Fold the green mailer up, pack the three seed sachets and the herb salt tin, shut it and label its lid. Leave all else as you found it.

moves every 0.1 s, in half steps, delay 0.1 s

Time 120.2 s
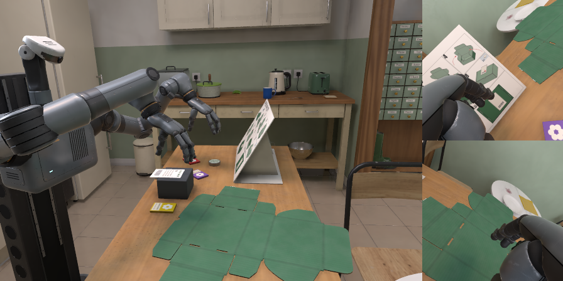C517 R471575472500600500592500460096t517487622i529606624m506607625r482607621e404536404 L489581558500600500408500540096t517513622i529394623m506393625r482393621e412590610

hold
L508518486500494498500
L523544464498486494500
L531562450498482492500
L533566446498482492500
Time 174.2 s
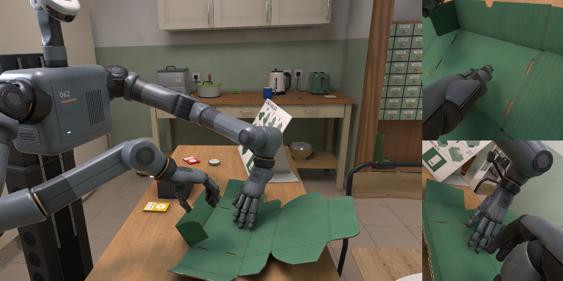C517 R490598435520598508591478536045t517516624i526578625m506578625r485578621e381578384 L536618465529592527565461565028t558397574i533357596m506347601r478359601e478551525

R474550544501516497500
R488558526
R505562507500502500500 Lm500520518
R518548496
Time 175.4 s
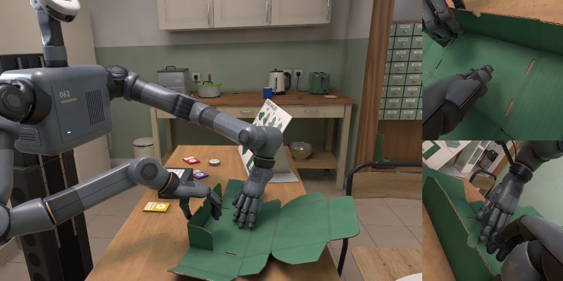C517 R493611440523597507593476527047t517514624i526578625m506578625r485578621e379586393 L536618465529592527565461565028t558397574i533357596m506347601r478359601e478551525

R491502504t499503499
R476498509
R470482511
R481450507
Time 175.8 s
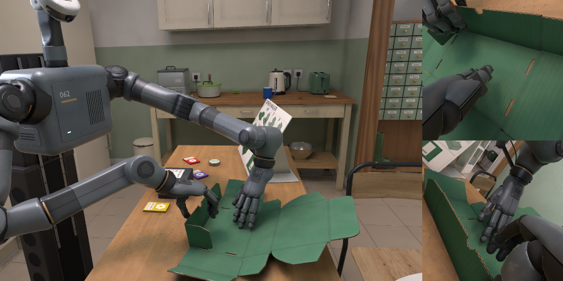C517 R490609441524597507593475527044t517517623i526578625m506578625r485578621e378587393 L536618465529592527565461565028t558397574i533357596m506347601r478359601e478551525

R494426502t500499500
R502446499
R504482499t500499501
hold
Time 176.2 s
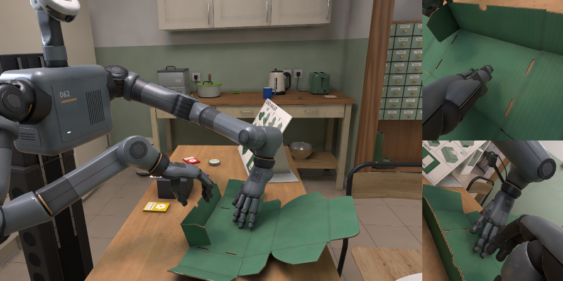C517 R487597442524597506593475527044t516517623i526578625m506578625r485578621e379585391 L536618465529592527565461565028t558397574i533357596m506347601r478359601e478551525

hold
R528512466495488493500 Lr500501500
R551520436490476485500 Lr500497496
R560522420489472481500
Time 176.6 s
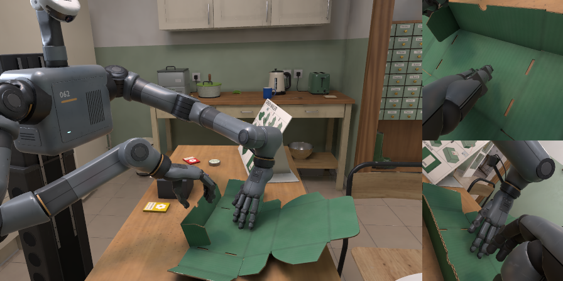C517 R490598438527596505590473533045t516516624i526578625m506578625r485578621e379583389 L536618465529592527564461566028t558397574i533357596m506347601r479360603e478551525

R559522418489470481500
R558522421489470481500
R558522421489470481500
R558522421489470481500
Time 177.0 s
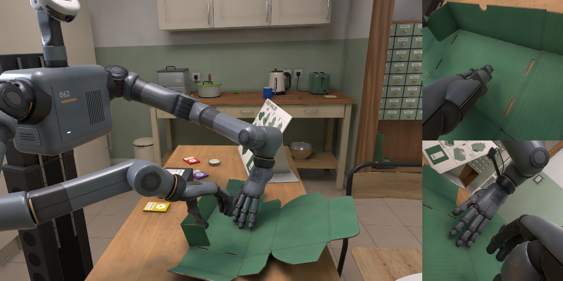C517 R503602421540592504576464554045t516516624i526578625m506578625r485578621e381573379 L536618465529592527565461565028t558397574i533357596m506347601r478359601e478551525

R557522419489472481500
R557522419489472481500
R557520423489472481500
R553522437491476482500
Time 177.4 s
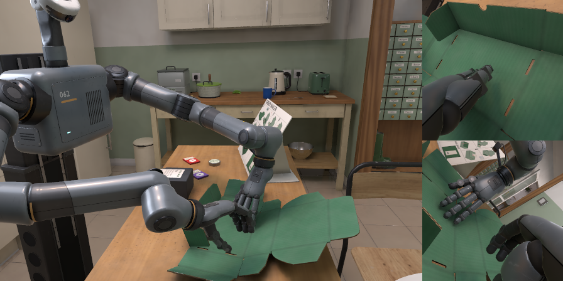C517 R515605403552585505558460571045t516516624i526578625m506578625r485578621e389560373 L536618465529592527565461565028t558397574i533357596m506347601r478359601e478551525

R547532450494480485500
R537538467498486490500
R528538483502494495500
R521538492504500499500
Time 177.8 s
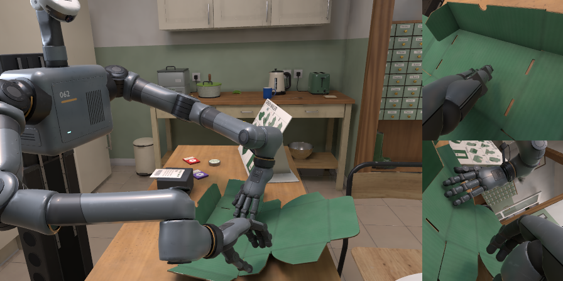C517 R523610394559580510544457579045t516516624i526578625m506578625r485578621e400565380 L536618465529592527565461565028t558397574i533357596m506347601r478359601e478551525

R519536495504500499500
R521536499504500499500
R522534502504500499500 Lr500501500
R518524513 Lr500497496
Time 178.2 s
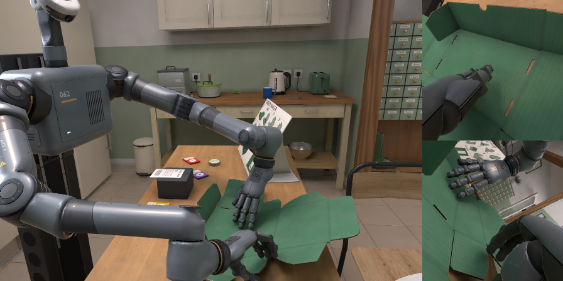C517 R527617394561578513543454578045t516516624i526578625m506578625r485578621e406568386 L536618465529592527565461565028t558397574i533357596m506347601r478359601e478551525

R515510524
R508498527498500501500
R500488523495500504500t501499500
R494478524493500505500
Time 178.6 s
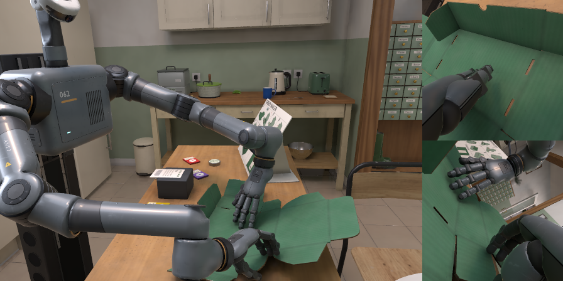C517 R528617398561578512543454578046t516515624i526578625m506578625r485578621e408569388 L536618465529592527565461565028t558397574i533357596m506347601r478359601e478551525

R492474529491500505500t502502499
R490474536490500508500e477474468
R490474540488500509500t503505500e484468468
R495480543488500509500e491470476
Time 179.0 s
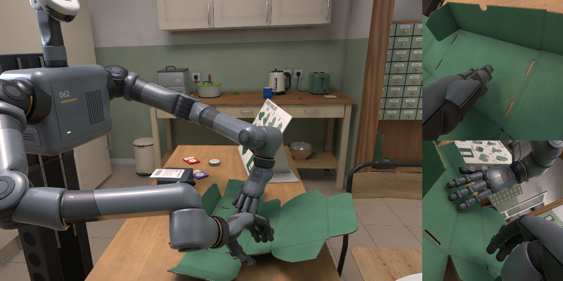C517 R525611405557582506545462581047t516514623i526578625m506578625r485578621e403565382 L536618465529592527565461565028t558397574i533357596m506347602r478359601e478551525

R500484545488500507500t502504500e500472483
R505488547489500506500
R511492547491500505500
R519500544493502505500
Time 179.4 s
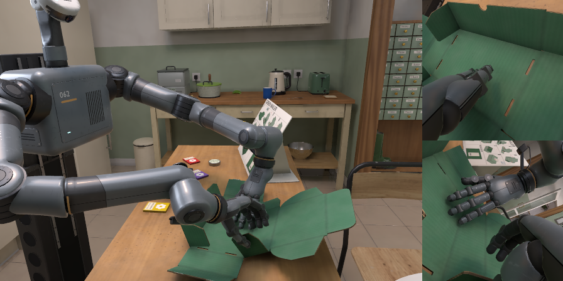C517 R524607414553585499546471584044t517517623i526578625m506578625r485578621e403560378 L536618465529592527565461565028t558397574i533357596m506347602r478359601e478551525

R524506542t501501500
R527516539502500499500 Lr500501500
R530522536507500497500t500501500 Lr500497496
R530526527511500494500
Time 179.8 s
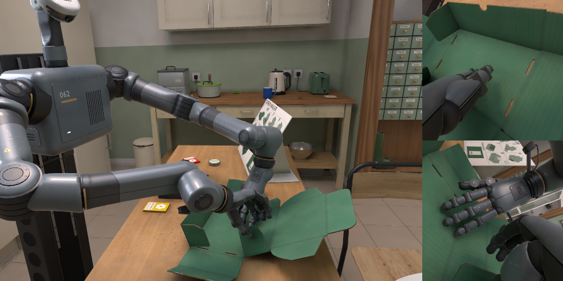C517 R528608423553585498547472584044t518516623i526578625m506578625r485578621e408560381 L536618465529592527565461565028t558397574i533357596m506347602r479360603e478551525

R526528518512500493500
R521530511512500493500t499501500
R518526508511500494500 Lm500519517
R508500493500500500500
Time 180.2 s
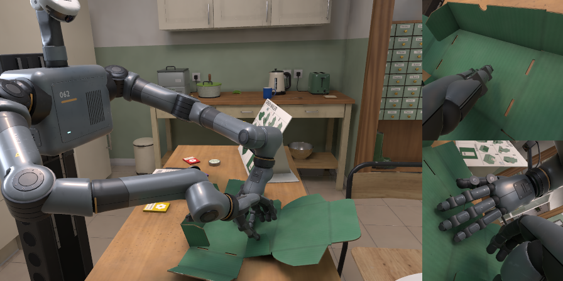C517 R533613428557582505545463581044t517517623i526578625m506578625r485578621e411565387 L536618465529592527565461565028t558397574i533357596m506347602r478359601e478551525

R495468474490500508500t500500501
R487442464485500510500e491450459
R483430466486500509500
R473426461493496509500t500499500
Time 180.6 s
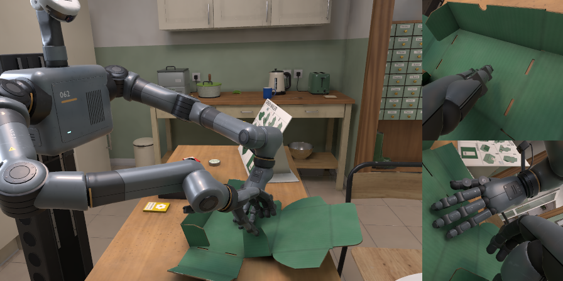C517 R530604423554584499547471583044t517517624i526578625m506578625r485578621e410560383 L536618465529592527565461565028t558397574i533357596m506347601r478359601e478551525

R460434455499494509500
R444456442506490511500
R430482434512486515500
R425492430516482515500
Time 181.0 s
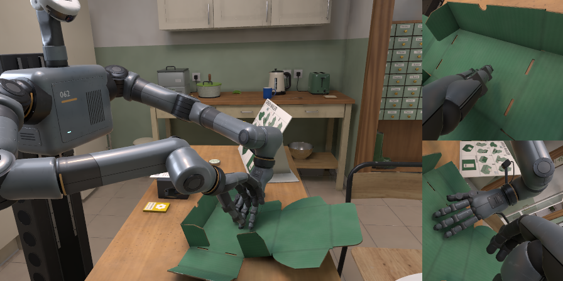C517 R519592412548588503544474586045t517516624i526578625m506578625r485578621e403551374 L536618465529592527565461565028t558397574i533357596m506347601r478359601e478551525

R425494430516482515500 Lr500501500
R425494430516482515500 Lr500497496
R425494430516484515500
R425494430518484514500e461486487
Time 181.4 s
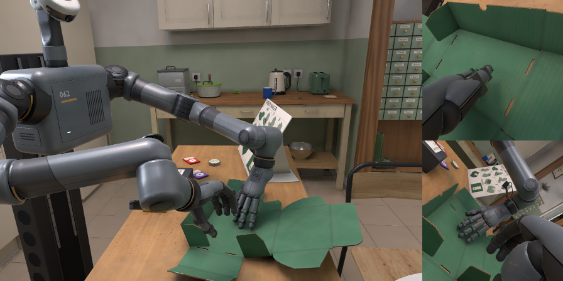C517 R501590398538591518536468588045t517516624i526578625m506578625r485578621e391550369 L536618465529592527565461565028t558397574i533357596m506347601r479360603e478551525

R427496431516484513500
R453498454512488508500 Lm500520517
hold
hold
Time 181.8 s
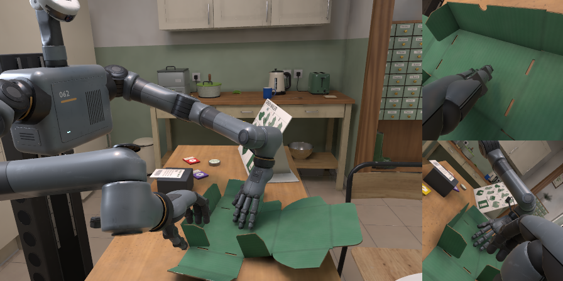C517 R487588387530591529530462588045t517516624i526578625m506578625r485578621e384547366 L536618465529592527565461565028t558397574i533357596m506347602r478359601e478551525

Lm500519516
hold
hold
R506542498501500504500t500495500i500504500m500505500r500505500
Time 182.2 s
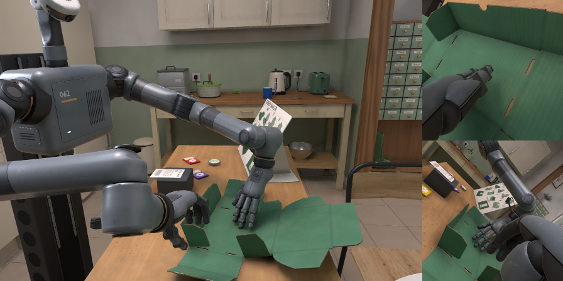C517 R488588388529591529530462588045t517516624i526578625m506578625r485578621e384547366 L536618465529592526565461565028t558397574i533357596m506347601r478359601e478551525

R506580498502498506500t500493500i501507500m500508500r499508500
R506598500m500507500
R506594500501498504500e519532516
R504586500e519528516 Lr500501500
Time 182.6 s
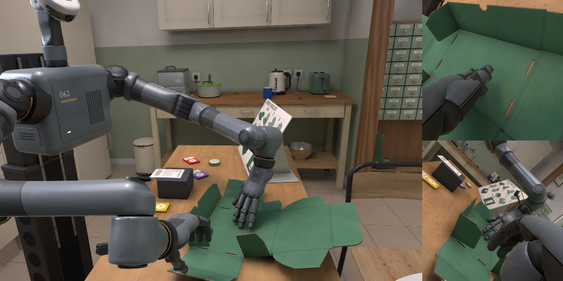C517 R488604388526591531530462587058t517510624i527584625m506585625r484585621e387553369 L536618465529592526565461565028t558397574i533357596m506347601r478359601e478551525

R506572504501500502500e516524515 Lr500497496
R510556515503500501500
R514538527504500499500
R519522538506502498500 Lm499519516
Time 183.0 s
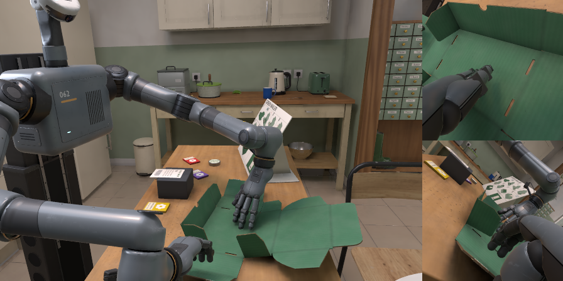C517 R488617390526591533530461587059t517509624i527584625m506585625r484585621e391559373 L536618465529592527565461565028t558397574i533357596m506347601r479359601e478551525

R521508545506500498500
R521500545507500497500
R523500549510500498500 Lm499519517
R524500553514500497500t501515500 Lm499518516
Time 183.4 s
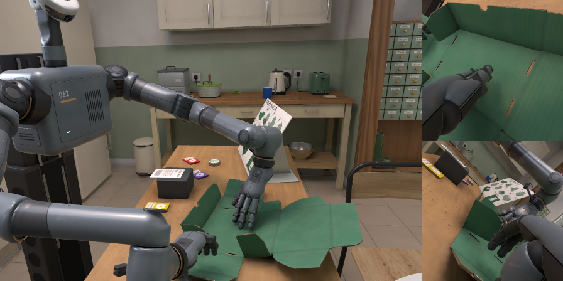C517 R491617397528590535530457585074t515495623i527584625m506585625r484585621e391562374 L535618464529592527565461565028t558397574i533357596m506348602r478359601e478551525

R527498560518498495500t502521501 L511530511
R527486560521496494500t503529501 L509530514
R525472561527496492500t504536501 L510532515
R525456561532496488500t504543500e509514512 L511532517m499515513
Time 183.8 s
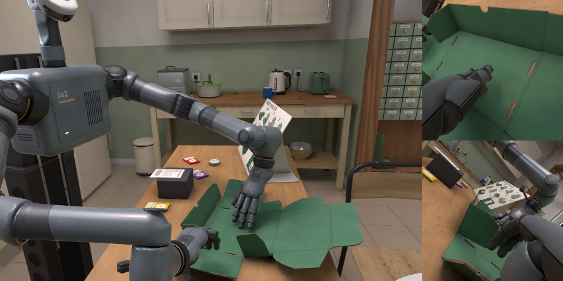C517 R492616400529587540530452582086t515482620i527584625m506585625r484585621e391563375 L535618464529592527566461564027t558397574i533357596m506350604r478359601e479551525

R507502508498500501500t505541502i501508500m500507500r499507500 L508506505498500501500 B500500500
Lm499514513
R495516476t501503500 L504506494m499512509r500501500
R494500489t499490502i500502500 L495506487m499507505r500497496
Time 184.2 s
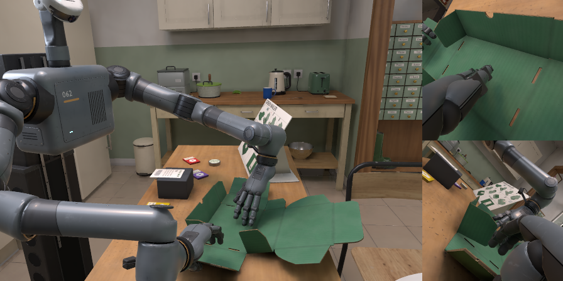C517 R494616403529587540530452583053t519521621i528591625m506591625r483591622e392563375 L537618466526594522567466566022t558397574i533357596m506359613r478359601e479551526

Rt499484502 Lm499503503
Rt498483501 L504514499m499498499
Rt499488500 L504516500507498495500m499495497
R504504500 L502514499m499494495
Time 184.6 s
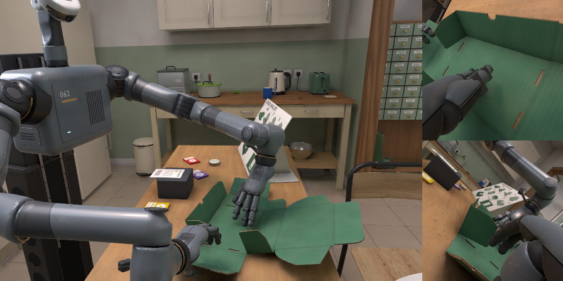C517 R492615401529587540530452582070t517506623i528592625m506592625r483592621e391563375 L536617464527593523567464565021t558397574i533357596m506362616r478359601e479550525

R504502499t500504500i500496500m500496500r500497500 L500516500m499494495
Ri499495500m500495500r500496500 L503520501m499493493
R503502501t500502500i499495500m500495500 L504526505m499493494
R505502502t500502500i500499500m500499500r500495500 L502532506m499494494
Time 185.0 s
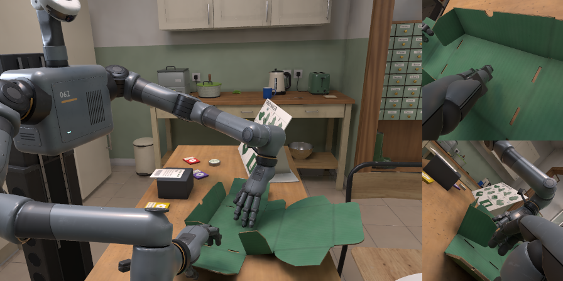C517 R493615401529587540530451582065t517506623i527588625m506588625r484589621e391563375 L537618465527593523567464565024t558397574i533357596m506356610r478359601e479550525

R503500503503500501500t500511500i500496500m500499500r500495500 L501534504m499495495
R504488511507502497500t501521499i499491500m500496500 Lm499496495
R503476520513504495500t501525498i499487500m500494500 Lm499495494
R505466519515504494500t500494500i500501500m500499500r500501500 L497522497m499496495
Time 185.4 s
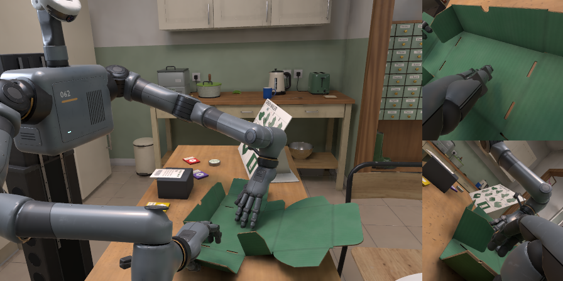C517 R493613404531585543530448580049t517518623i527582625m506585625r484584621e391563375 L538620466526594522567466566028t558397574i533357596m506348602r478359601e478551525

R508466521517502494500t500485501 Lm499497497
R511468524515502494500t500481500 L497518497510500494500m499498498r500501500
R514470527515500494500t499489499 Lm499499499r500497496
R517472532517500494500 Lm499500500
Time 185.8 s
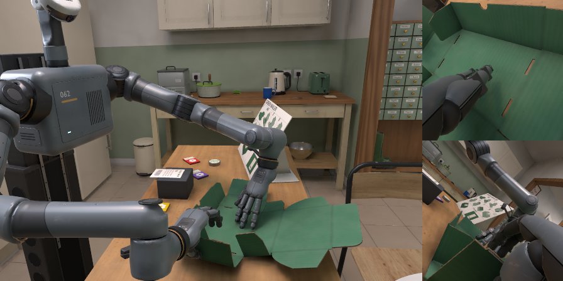C517 R494605409535578551530439573065t517503623i527585625m506585625r484585621e388565375 L538620466526594522567466566030t558397574i533357596m506344598r479360602e478551524

R519474538515500494500t499502500 Lm499500501r499495494
R520476542509500496500t500504501 Lm499500501r499496494
R522478545t500506501 Lm499501502
R522486547t500507501 Lm499502503r500501500
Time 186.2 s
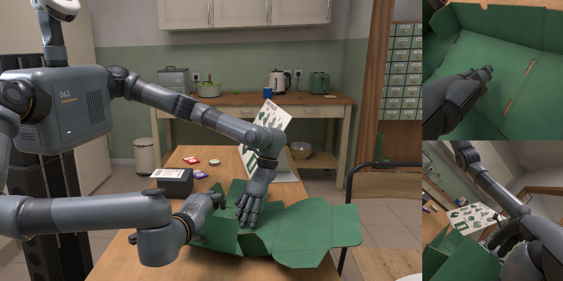C517 R497598416538573557528432568068t517500623i527585625m506585625r484585621e389567377 L538620466527594522567465566030t558397574i533357596m506344598r478358600e478551524

R523492549t500509501 Lm499502503
R525498548500500500500t500507500 Lm499503503r500501500
R519502533t500504500 Lm499503503r499495494
R504506500 Lm499503502
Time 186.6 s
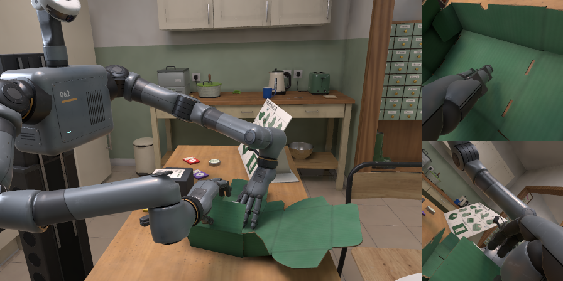C517 R502595427537574556528433569059t517510624i527585625m506585625r484585621e392567378 L538620466526594522567466566029t558397574i533357596m506345599r479361604e478551524

R491512471t499501500e493496494 Lm499503503r499494492
R486514458 Lm499503503r500496495
R487514460t500499500 Lm499501502r500501500
R489520466t500498500 Lm499501502
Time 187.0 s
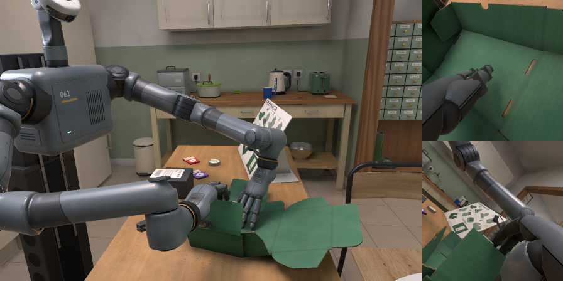C517 R499597421538573557528433569056t516512624i527585625m506585625r484585621e391566377 L537620466526594522567466566029t558397574i533357596m506345598r478358600e478551524

R490524469t500496500 Lm499501503
R491526471501498502500t500495500 Lm499503504r499495494
R492526467t501494500 Lm499505506r499494493
R488518462t501493500 Lm499505506
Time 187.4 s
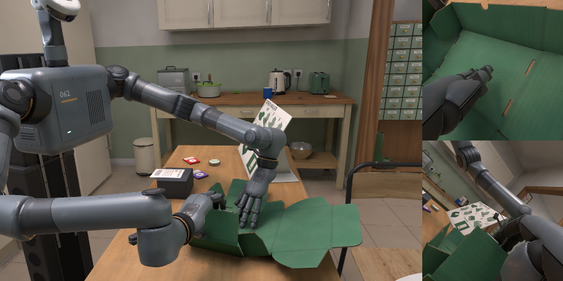C517 R497600415537573557527433569056t516512623i527585625m506585625r484585621e389567377 L538620466527594522567466566029t558397574i533357596m506345599r479360602e478551524

R484500453498502501500 Lm499505506r500500499
R476470438491504499500t500499500e470470473 Lm499506507r500500499
R475448441485504501500t500501500e465454464 Lm499506507r500501500
R490432474477502507500t500502500e478442464 Lm499506507r500496495
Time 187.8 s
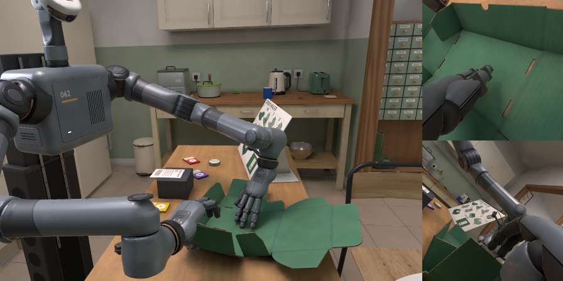C517 R492597404539576553529436571062t517506623i527585625m506585625r484585621e386565375 L538620466526594522567466566029t558397574i533357596m506346600r479360602e478551524

R509432512472498515500e501436470 Lm499506507
R519446531469498520500 Lm499506506
R520464535467500521500 Lm499506506
R519482531468504523500 Lm499506506r500501500
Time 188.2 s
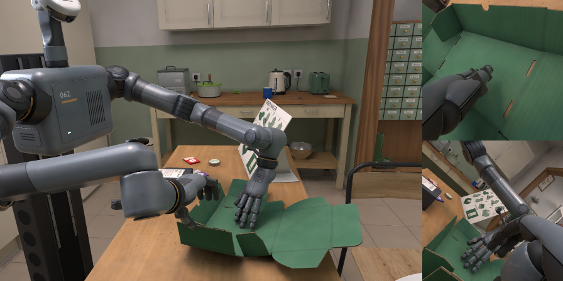C517 R493584406529589535534456583060t517508623i527585625m506585625r484585621e385552368 L537620465526594522567466566029t558397574i533357596m506346600r478359601e478551525

R516494524470506522500 Lm499506507r500497496
R512504521470508522500 Lm499506507
R512510519470508522500 Lm499507507
R512510519472508522500 Lm499506507
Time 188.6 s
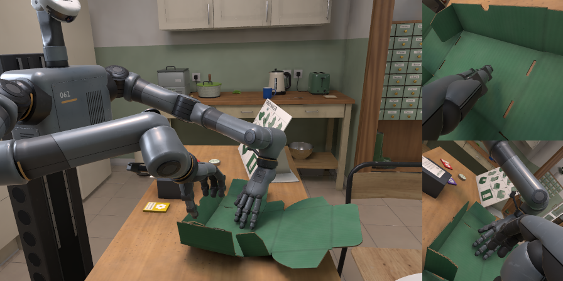C517 R495584411514598513544482588060t517508623i527585625m506585625r484586621e392543367 L537620465526594522567466566029t558397574i533357596m506347601r479359601e478551525

R513510518472508522500 Lm499506507
R513512518471508524500 Lm499507508
R513514517470508522500 Lm499507508r500501500
R513514517472508522500 Lm499507507r500497496
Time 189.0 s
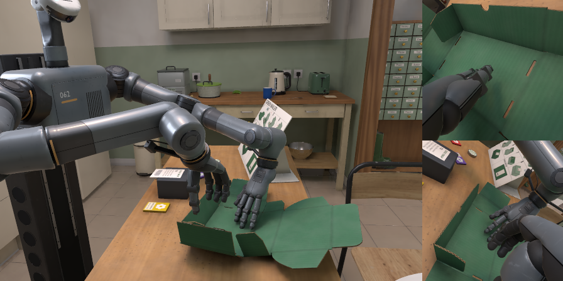C517 R496586414497600491550509586060t517508623i527585625m506585625r484586621e402539370 L537620465526594522567466566028t558397574i533357596m506347601r478359601e478551525

R512512519472508522500e556480528 Lm499507507
R512512519470508522500 Lm499507507
R512512515473506519500 Lm499506507
R508510510485504512500 Lm499507508
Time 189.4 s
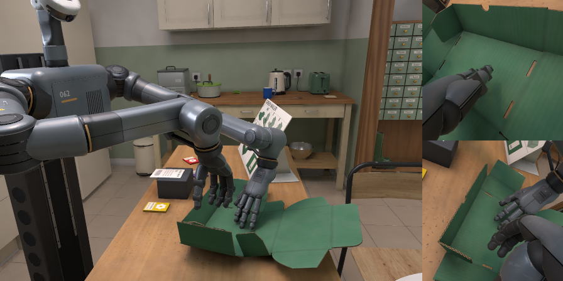C517 R497588418480593470551536578060t517508623i527585625m506585625r484586621e414535376 L537620465526594522567466566028t558397574i533357596m506347601r478359601e478551524

R504504500 Lm499507508
Lm499508508
Lm499508508r500501500
Lm499507508r500497496
